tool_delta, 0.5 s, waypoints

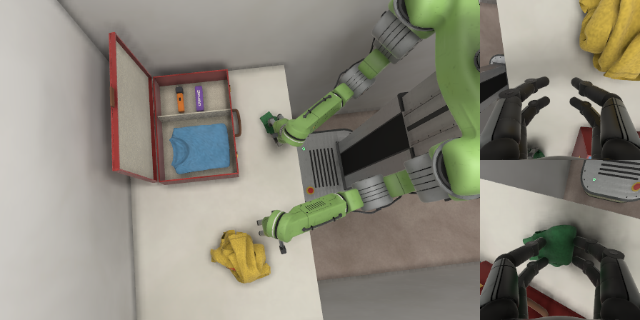R 146 1230 368, -13 94 32, 34 35 -87, 40, tips 18 -28 147, 18 28 147, -18 28 147, -18 -28 147. L 114 1147 -16, 0 100 0, -98 0 -20, 33, tips 18 25 147, 18 -25 147, -18 -25 147, -18 25 147. Base. Camera 1257, -1 98 19, 100 1 0

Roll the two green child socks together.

R500501504500500500499t500501500i500498500m500498500r500502500 L500500500500500500501t500499500i500501500m500501500r500500500 B500500500
